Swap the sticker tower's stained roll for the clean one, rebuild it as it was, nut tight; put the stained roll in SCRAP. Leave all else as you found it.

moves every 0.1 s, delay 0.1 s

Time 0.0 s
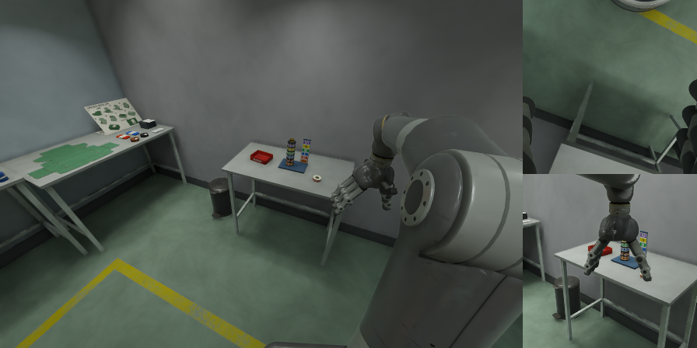C535 R591616367500600500400500504152t500408676i530590678m500590678r470590678e552531278

hold
Ri500503499r500503499
Ri500513494r500513494
Ri500520490r500520490
Ri500528483r500528483
Ri500522485r500522485
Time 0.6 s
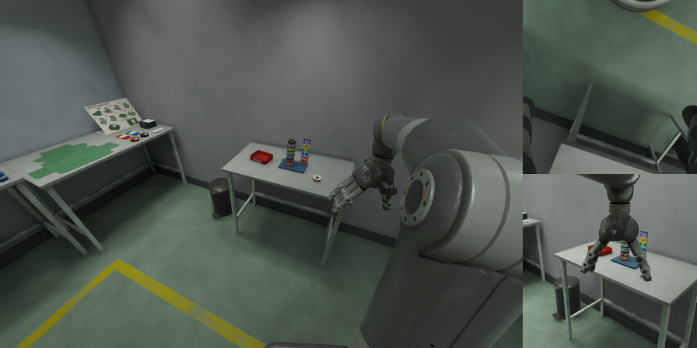C535 R591616367500600500400500504152t500408676i530606671m500590678r470606671e552531278

Ri500512491r500512491
Ri500506495r500506495
Ri500503497r500503497
hold
Ri500502498r500502498 B502500500
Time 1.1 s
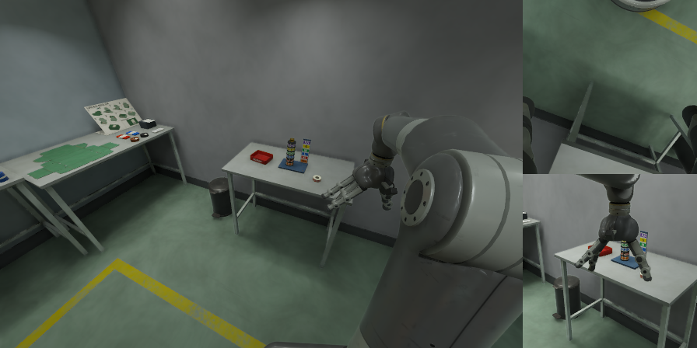C535 R591616367500600500400500504152t500407676i530622659m500590678r470622659e552531278

Ri500504496r500504496 B508500502
B516500503
B524500505
B532500506
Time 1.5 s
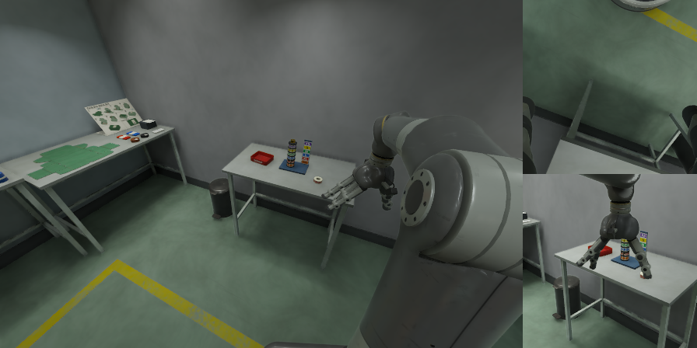C535 R591616367500600500400500504152t500407676i530622660m500590678r470622660e552531278

Ri500503497r500503497 B539500508
B545500509
B550501510
B556501511
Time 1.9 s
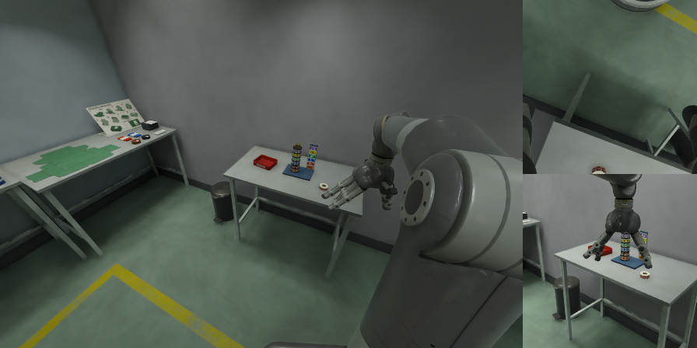C535 R591616367500600500400500504152t500407676i530621660m500590678r470621660e551531278

Ri500503497r500503497 B560501511
B564501511
B566501512
Ri500503497r500503497 B568501512
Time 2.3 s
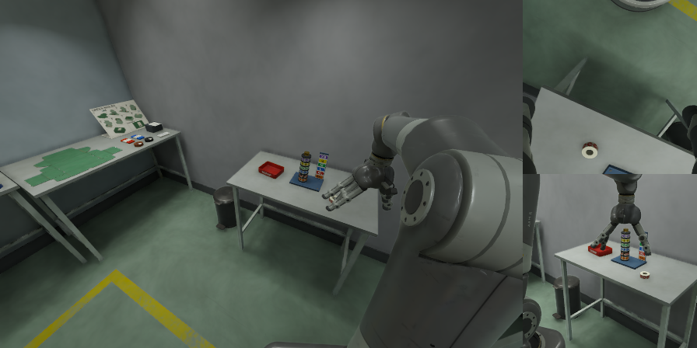C535 R591616367500600500400500504152t500407676i530620661m500590678r470620661e552531278

B569501512
Ri500503497r500503497 B569501512
Ri500503497r500503497 B568501513
Ri500506495r500506495 B566501512
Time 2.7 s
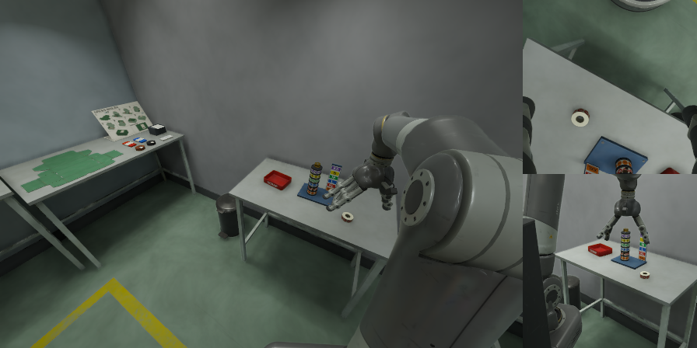C535 R591616367500600500400500504152t500407676i530618663m500590678r470618663e552531278

B563501511
Ri500508493r500508493 B559501511
Ri500503497r500503497 B554500510
B549500508
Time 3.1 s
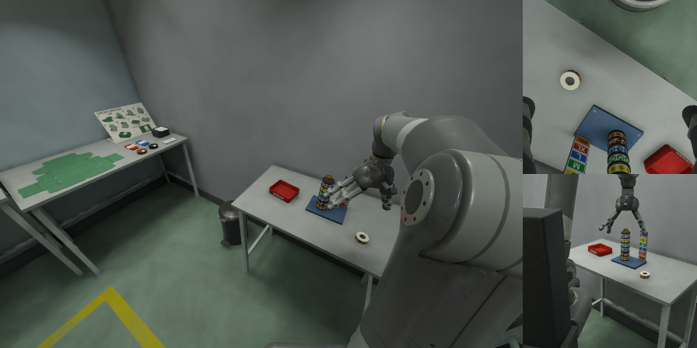C535 R591616367500600500400500504152t500407676i530625657m500590678r470625657e552531278

B543500509
B537500508
B529500506
B522500505
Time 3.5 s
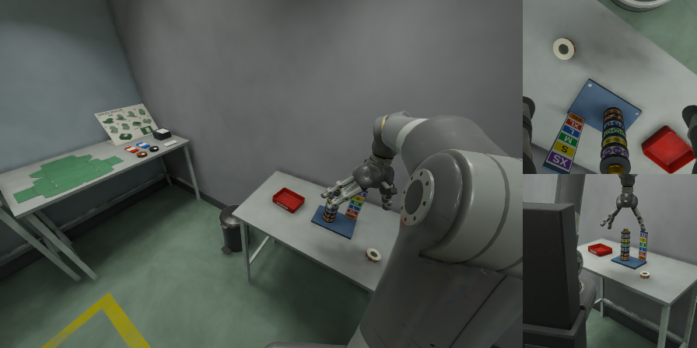C535 R591616367500600500400500504152t500407676i530624657m500590678r470624657e552531277

B514500503
B506500502
hold
hold
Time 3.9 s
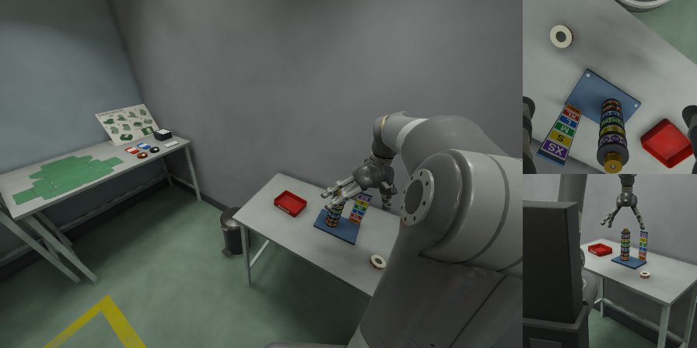C535 R591616367500600500400500504152t500407676i530624657m500590678r470624657e552531278

hold
hold
hold
R500500505500503500500t500502500m500498500
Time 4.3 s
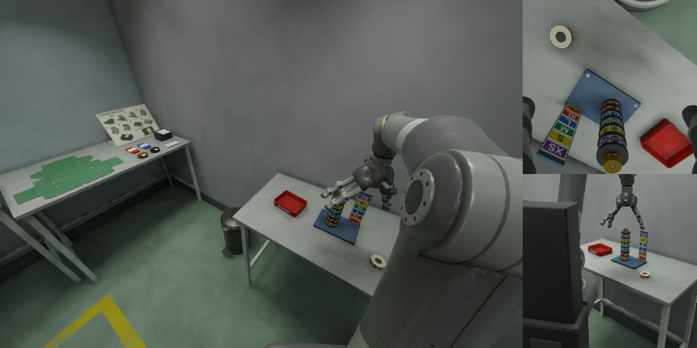C535 R591616367500600500400500504152t500407676i530624657m500590678r470624657e552531278

R499501513500506500500t500511500m500489500
R499502521500509501500t500512500m500488500
R499502527500512501500t500511499m500489499
R499503532501515501500t500508499m500490499
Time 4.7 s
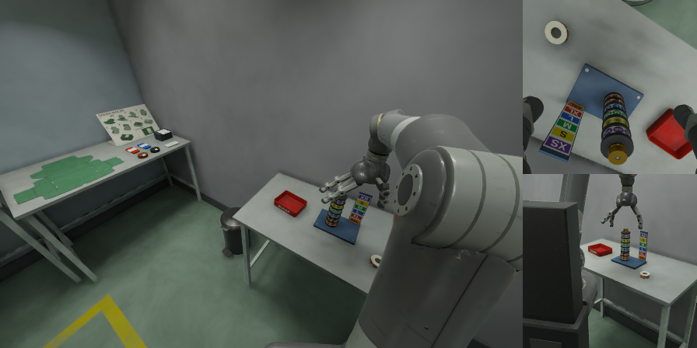C535 R590616374499600500401499515137t500418677i530624657m500579679r470624657e553532283

R498503534501516501500t500507500m500489500
R498503534501516501500t500506500m500488500
R499503534501515500500t500507500m500488500
R499502532501514501500t500507500m500488500
